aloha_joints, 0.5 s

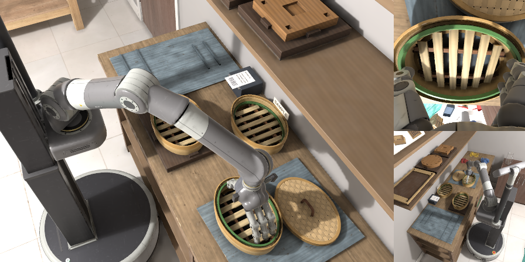R joints 50 53 6 68 -25 68 22, 532 -510 893, 0 -2 -100, 11 -99 2, 152, tips 0 -111 163, 30 108 166, 0 110 165, -30 108 166. Torso joints 752. Base. Camera 148 -1014 2134, 23 57 -79, 93 -37 0
[0.875, 0.924, 0.100, 1.194, -0.436, 1.185, 0.383, 1.00, 0.000, -0.111, 0.163, 0.030, 0.108, 0.166, 0.000, 0.110, 0.165, -0.030, 0.108, 0.166, 0.752, 0.000, 0.000, 0.000]

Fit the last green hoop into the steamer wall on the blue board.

[0.884, 0.934, 0.106, 1.181, -0.429, 1.194, 0.368, 1.00, 0.000, -0.115, 0.160, 0.030, 0.111, 0.164, 0.000, 0.110, 0.165, -0.030, 0.111, 0.165, 0.752, 0.000, 0.000, 0.000]
